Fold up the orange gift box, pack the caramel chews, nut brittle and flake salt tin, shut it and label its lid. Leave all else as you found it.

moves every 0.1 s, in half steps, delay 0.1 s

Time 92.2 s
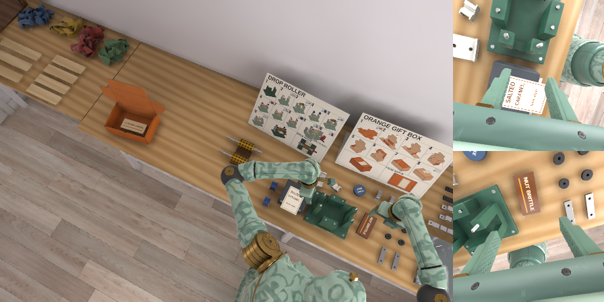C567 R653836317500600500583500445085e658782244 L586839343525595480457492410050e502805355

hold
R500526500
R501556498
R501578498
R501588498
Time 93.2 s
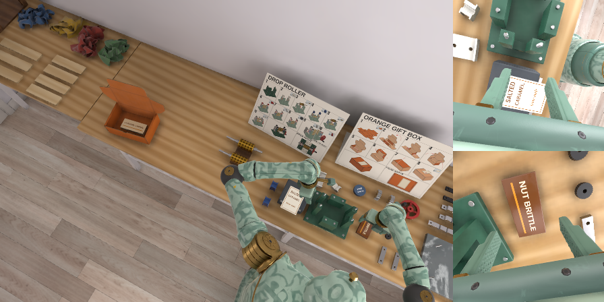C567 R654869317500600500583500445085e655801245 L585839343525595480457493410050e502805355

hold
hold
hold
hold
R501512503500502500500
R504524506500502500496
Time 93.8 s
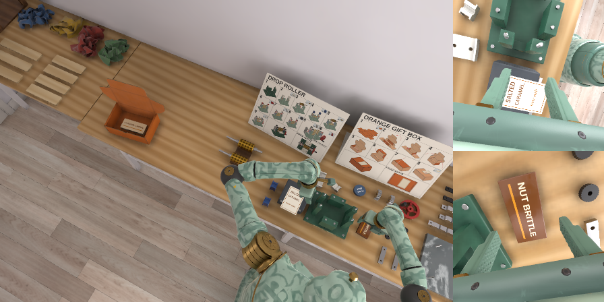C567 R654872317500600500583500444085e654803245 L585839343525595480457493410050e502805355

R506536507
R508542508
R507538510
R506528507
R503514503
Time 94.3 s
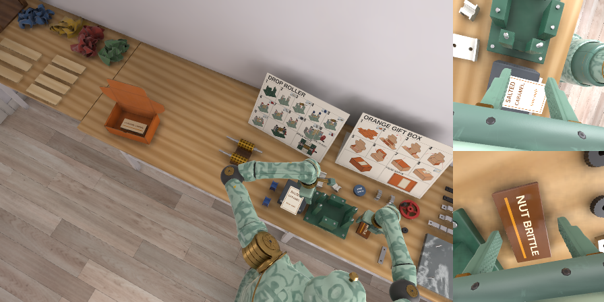C567 R656881319500600500583500444081e647808249 L585839343525595480457493410050e502805355

hold
R500500500
R500500500500500500467
hold
hold
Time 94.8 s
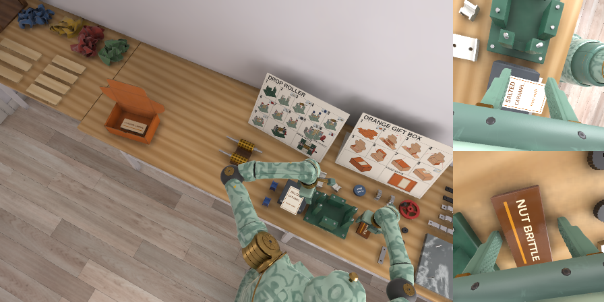C567 R656882319500600500583500444054e646809250 L585839343525595480457493410050e502805355

hold
hold
hold
R501468498500500500490 L529492508502496501509
R501434498 L560484518506490501520
R503410499e533448490 L584482522508488501500
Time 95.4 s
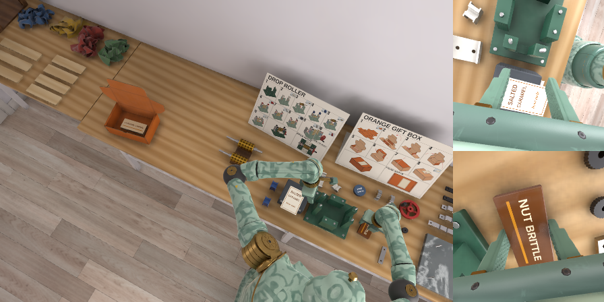C567 R656875319500600500583500444054e650805248 L592837345525595483460494409070e509807356

R501400494500498500500e534440487 L596484525508488501507
R503400473502492501500 L602496527506488501500
R509412449506486501500 L602510527506490501503
R516438424508478501500 L599524524504494500500
R518462405508472501500 L597532523504496500500
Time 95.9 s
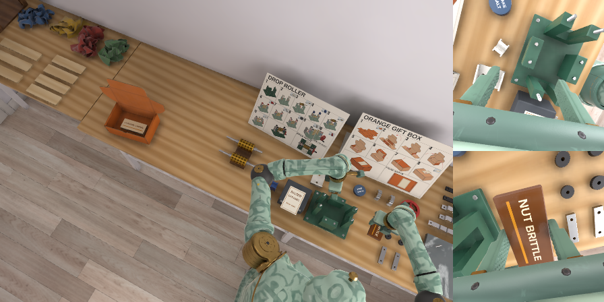C567 R658853309500600505588502453054e666793235 L618838353524596489468497405080e537810356

R518476399510470502500 L596538525504496500500
R518480399510470502500 L594540526503496497504e591522461
R517482396510470502500 L594544526503496497500
R517484396511470500500 L588550523
R519484397511470500500 L569566517
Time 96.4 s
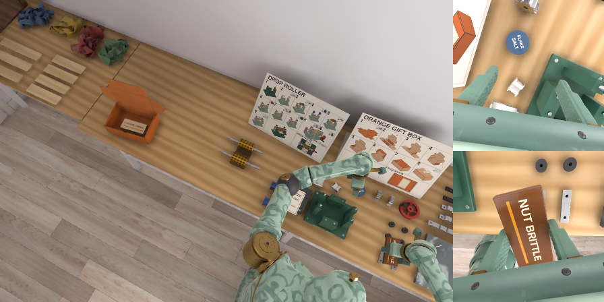C567 R663847282497599516598507480054e679793202 L644850360524597491471498404084e563813346

R519484397509470500500 L545582511503498499500
R517484396508470501500 L521586507
R517482396510468502500 L505574502503498497500
R517482396511468500500 L498544499
R516484398511470500500 L497516501
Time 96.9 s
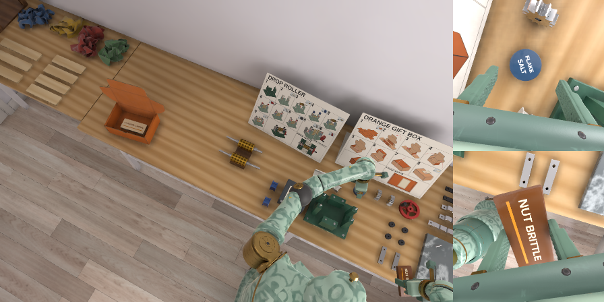C567 R668843257491597524599508506054e679794175 L650869361524597492471499404084e570817339

R513486410509474500500
R511488426506478501500
R508492458504486502500
R502498486
hold
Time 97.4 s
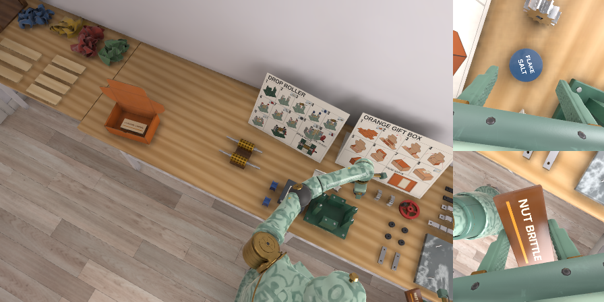C567 R671841239485595528596507525054e671792152 L650869361525597493472500404084e569818339

hold
L503510497
L508522497500500500497
R500498500 L512534499
L515538500
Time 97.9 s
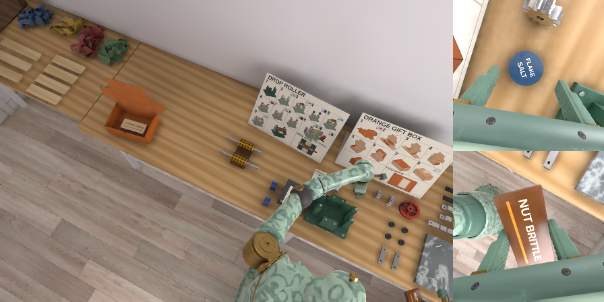C567 R671841239485595528596507525054e671792152 L652874361525597492472500404081e572818337

L513534499
L512526499
hold
L502502501
hold
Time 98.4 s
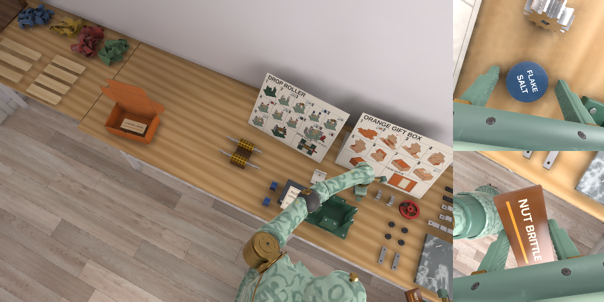C567 R671841239485595528596507525054e671792152 L655880361525597492472500404081e577817333

L498500499500500500468
hold
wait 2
L500498500
L500498500500500500493
hold
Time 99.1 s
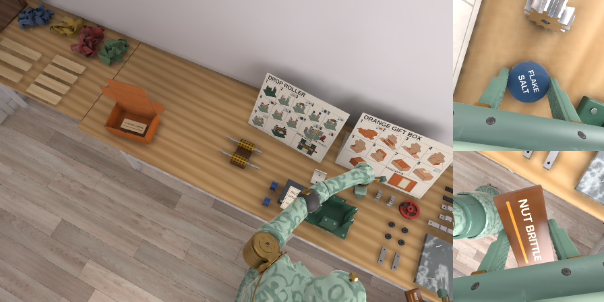C567 R671841239485595528596507525054e671792152 L655880361525597492472500404054e577817333

hold
R490496524497494497500 L500466500
R478494549492488492500 L500432500
R471492570489484491500 L497408501
R466490581489482491500 L492396499
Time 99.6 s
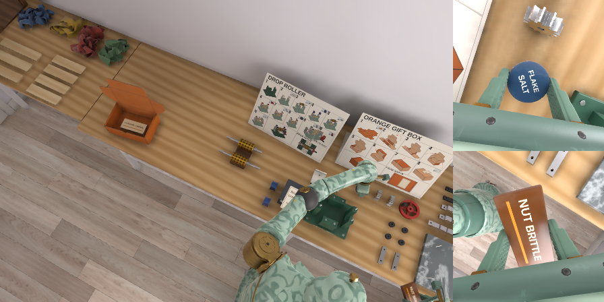C567 R668840249487597522594505532054e676793164 L655868361525597493472500404054e574815337

R465488585489480491500 L475394493
R465488585490480489500 L453404488e449488545
R463490584490480489500 L430424485498502499500
R463490584489480491500 L413440479
R463488584487480490500 L403450473496504500500
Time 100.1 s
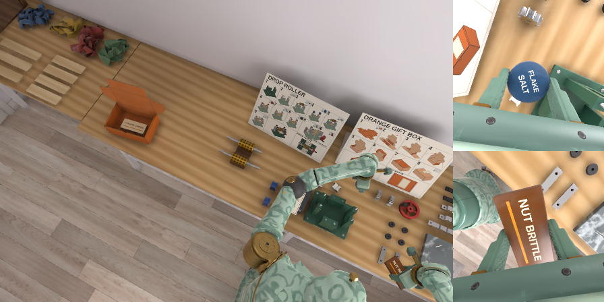C567 R659838269493599510588501548054e680791190 L643846358526596493471501404054e563813346

R466488581490480489500 L401454472
R469490571491482490500 L400458474497504503500
R475494557492486492500 L399460471497506503500
R486496531 L397468470495508502500
L395476469493508501500
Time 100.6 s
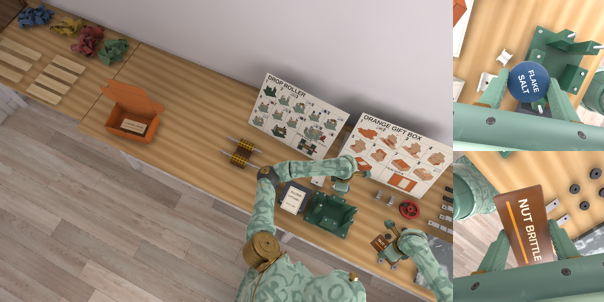C567 R651836289500600499579500561054e674785220 L614834350526596490467499406054e533809357

R501498498 L394488467493510501500e397490505
L395500465491512500500
L406506470491514500500
L423506477494512499500
L454502484
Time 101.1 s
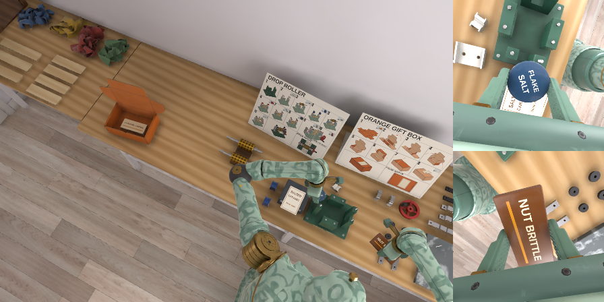C567 R651836289500600500579500561054e674785220 L588834342526595482458494410054e506806356

hold
hold
L500500500
hold
B499502501
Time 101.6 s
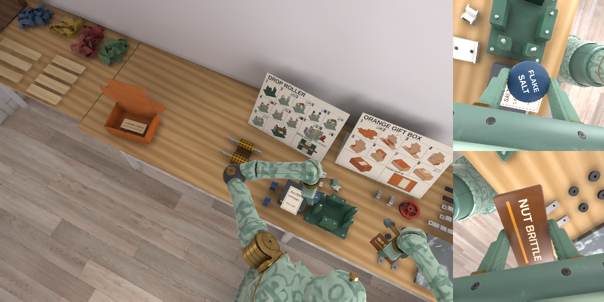C567 R651836289500600500579500561054e674785220 L586834341525595481457493410054e504805356

B498506502
B497511504
B496516506
B495520508
B493524509
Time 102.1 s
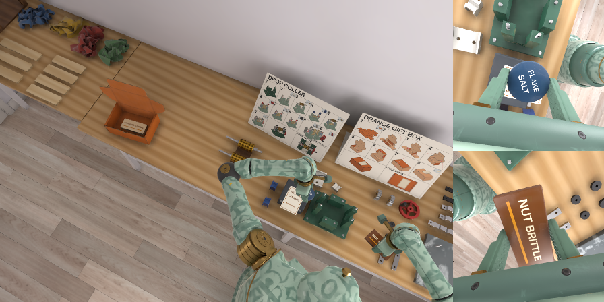C567 R646836294500600500578500562054e670785224 L580834345525595481458493409054e499805358

B492528510
B491531512
R497498501 B490535513
B489538514
B488541516
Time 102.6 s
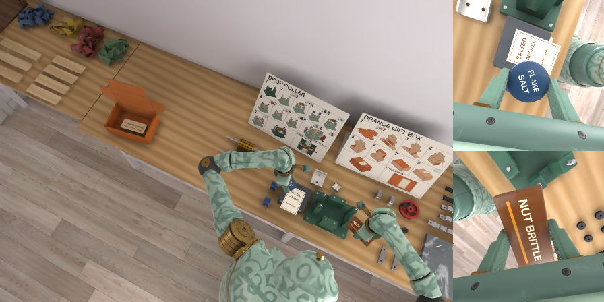C567 R626836309500600500575500566054e653785242 L558834357526595483463493407054e475805366

B488544517
B487546517
B486547518
B486548518
B486548518
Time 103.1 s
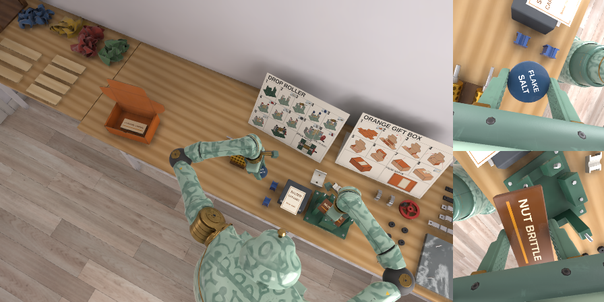C567 R598836328500600500570500571054e630785263 L527834372527595484469493405054e444805375

B486549519
B486549519
B486548518
B486547518
B487546518
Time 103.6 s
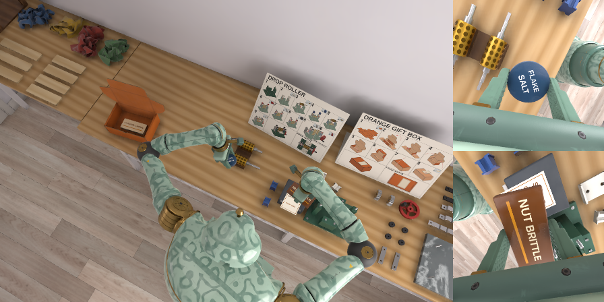C567 R568836346500600500565500576054e604785284 L494834385528595486476493403054e411805382

B488544517
B488542515
B489539514
B490536514
B490532513
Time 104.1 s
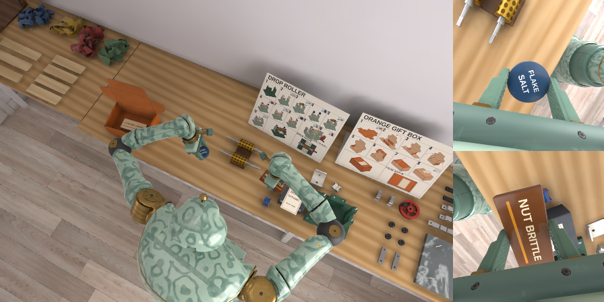C567 R542836360500600500561500579054e582785300 L466834394529595488482493402054e383805387

B491529511
B493525509
B495521508
B496517506
B496512504
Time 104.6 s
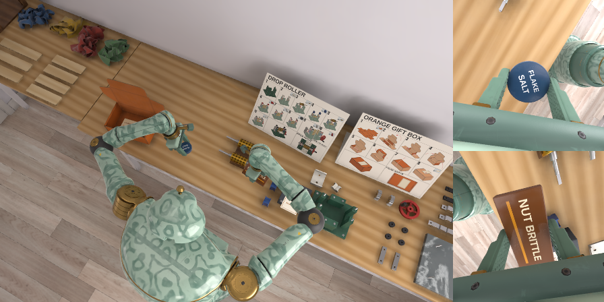C567 R526836367500600500558500581054e568785308 L449834399530595489485493401054e366805388

B498507503
B499503502
B500504501
B500508503
B501514505
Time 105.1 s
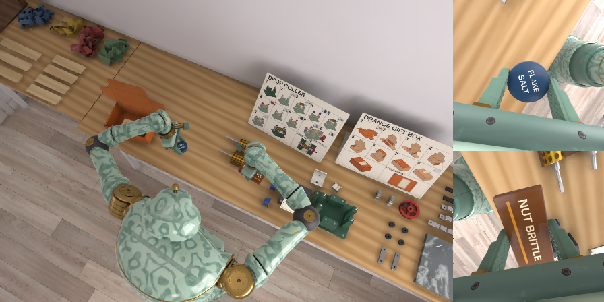C567 R523836369500600500557500582054e565785311 L445834400529595490486493401054e362805389

B501520507
B501525509
B501530511
B501536513
B501541515
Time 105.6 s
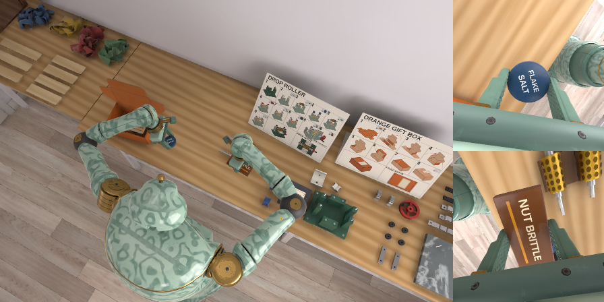C567 R507836380500600500554500584054e551785324 L428834408530595491490493401054e346805394

B501544516
B501548517
B501551518
B501553519
B501555520
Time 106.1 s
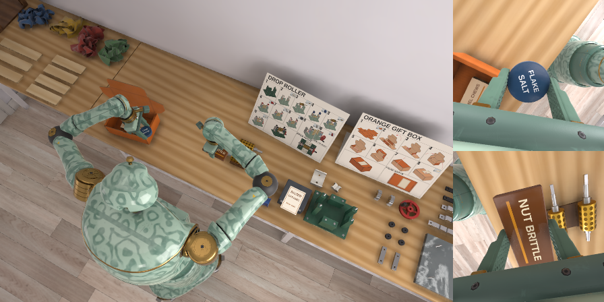C567 R478836399500600500548500588054e526785345 L397834421531595493496493400054e316805402

B501557521
B501557521
B501557521
B501557520
B501555520
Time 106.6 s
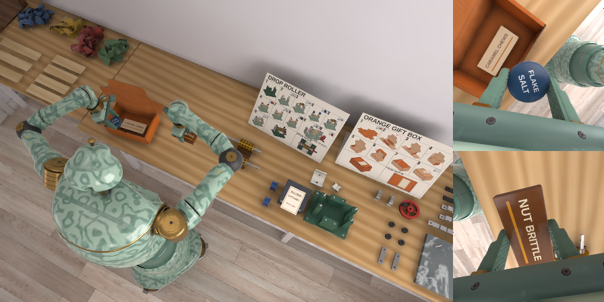C567 R442836418500600500541500591054e495785368 L360834434531595495504493400054e281805408

B501553519
B501551518
B501547517
B501543516
B501539514
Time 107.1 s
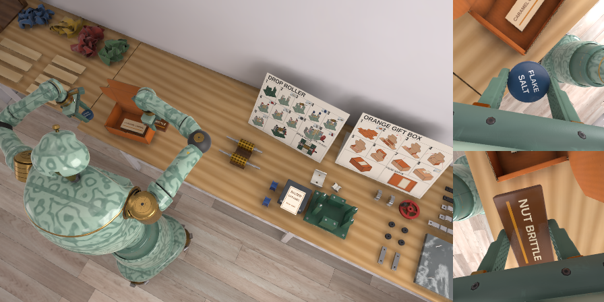C567 R410836432500600500535500594054e466785386 L328834443532595497511493401054e250805411

B501535512
B500530511
B500524509
B501518507
B501513505
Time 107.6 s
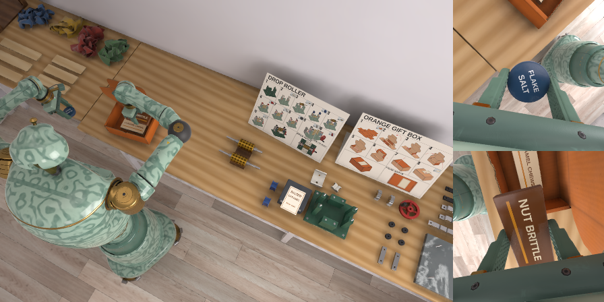C567 R392836439500600500531500595054e450785395 L309834446532595498515493401054e233805412

B500507502
hold
hold
hold
hold
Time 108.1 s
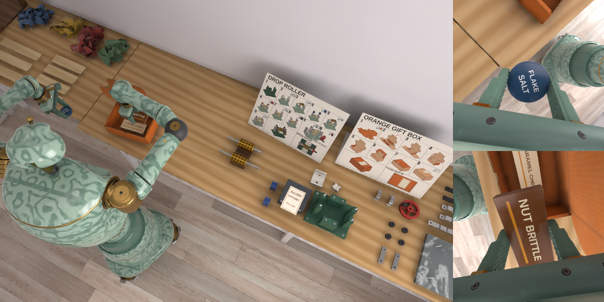C567 R390836440500600500531500595054e448785396 L307834447531595498515493401054e231805412

hold
hold
hold
hold
hold
R480518506
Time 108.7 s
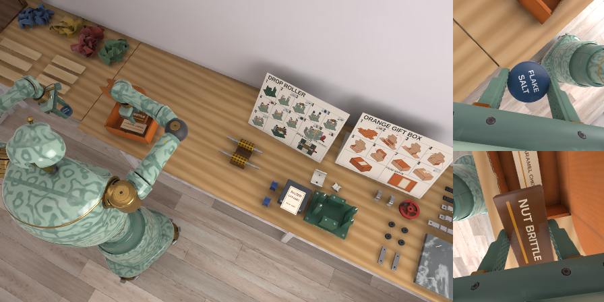C567 R390836440500600500531500595054e448785396 L307834447531595498515493401054e231805412

R460540517
R444556523
R438564527
R448576525
R463586521
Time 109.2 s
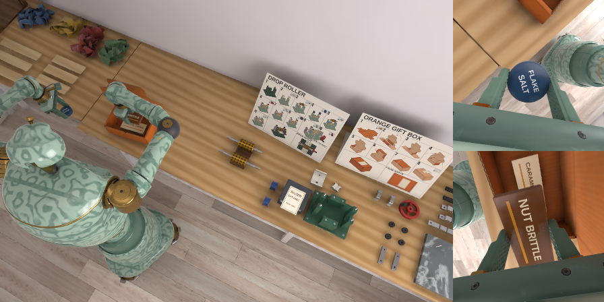C567 R378849445500600499531501595054e434795402 L307834447531595498515493401054e231805412

R480594515
R494596513
R501580507
R501558503
R502538501
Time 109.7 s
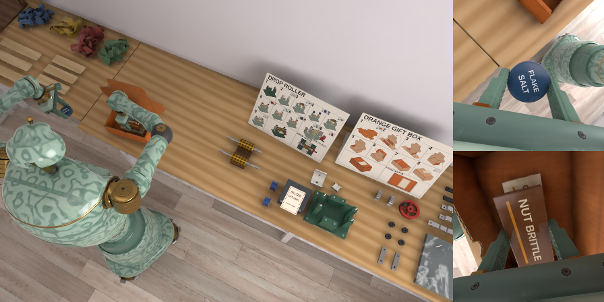C567 R374872449500600500531500595054e428809401 L307834447531595498515493401054e231805412

R502524501500500500515
hold
R501502498
hold
hold
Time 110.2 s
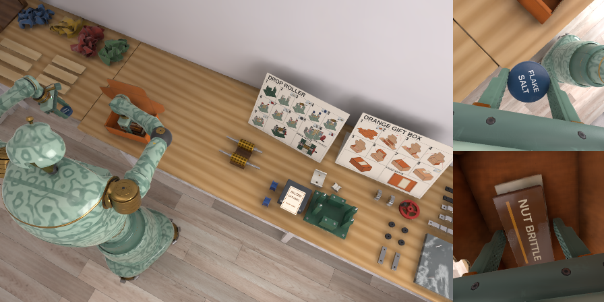C567 R374877449500600500531500595069e428811401 L307834447531595498515493401054e231805412

hold
R499468497
R499434493 L505500498
R499410488 L531506498502506501500
R505402485500500500497 L562512499502512501500
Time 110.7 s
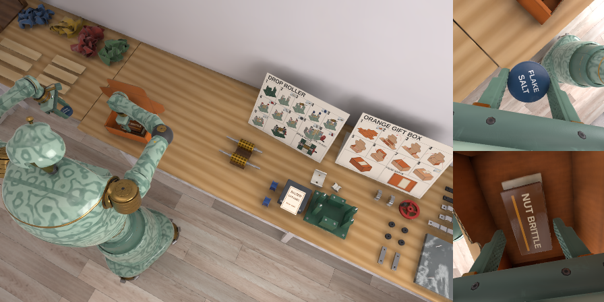C567 R374865448500600500531500595069e431804402 L310835447531595498513494401054e233806414

R531416474500506504500 L586518498504516502500
R560438463502510510500 L599522498504520502500
R580460452501514512500 L606522498504522502500
R589476447501516512495 L606522498504520502500e601534544
R589482447503516512500 L604522498505520502500e604534537
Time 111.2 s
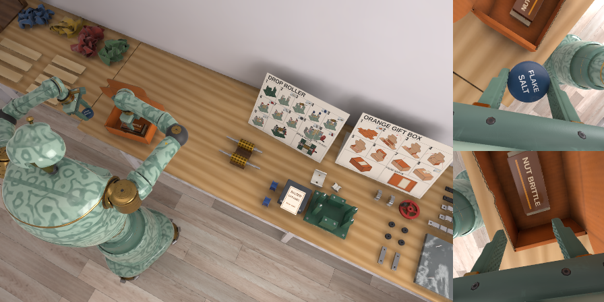C567 R390850438492600503540500591061e452796392 L336841447529596495495496400054e257815429

R589482447503516512497 L605522496505520502500
R591482448501516512500 L605522496504520500500
R591482448501516512497 L604524498504520500500
R591484448501516512500 L600530500504520502500e604524502
R591482446502516514497 L593538502504518502500
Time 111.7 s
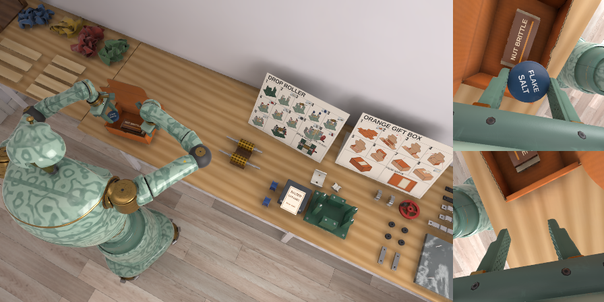C567 R415845424482598509554502584055e474795367 L364848447525596492476498403054e285821434

R591482446502516514500 L568564504504514500500
R588484449501514512500 L539586506
R575486454502512510500 L514584508501502498500
R560486463501512507500 L503568508
R536492479500508504500 L498548504e503530477
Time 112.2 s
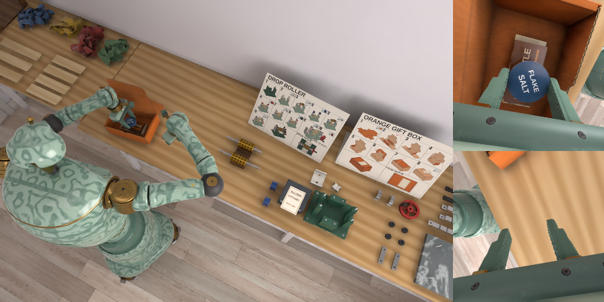C567 R435841413473595515563506577052e483793343 L375865449524597492469499405054e296830429

R512498492499502502497 L497528501503500499516
R503500499500500500497 L497514501
L497504501500500500500
L498500499
R498498499
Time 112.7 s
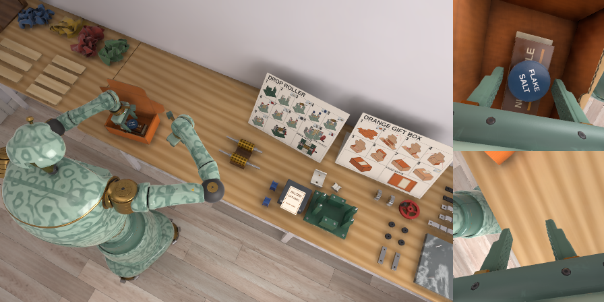C567 R438841411472595515565507576049e484792337 L375871449525597492469500405070e296834426

hold
hold
hold
R501504527506498507500 L500482500
R504508556513496515495 L500464500
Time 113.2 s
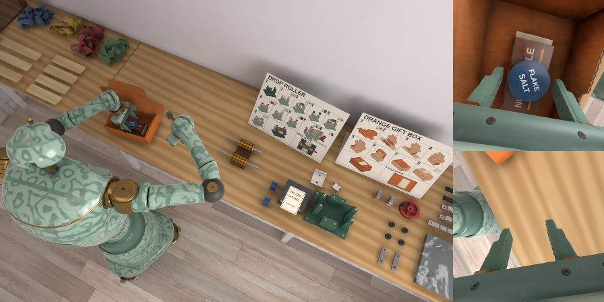C567 R438841413470594516564507576049e483792338 L375870449525597492469500405070e296834426

R503512578520496520500 L500450500
R504514589523496523500 L498440499500500500497
R505514594524496524500 L488442493
R501514597524496524500 L473452486500500500493
R497514597524496524500 L458474477
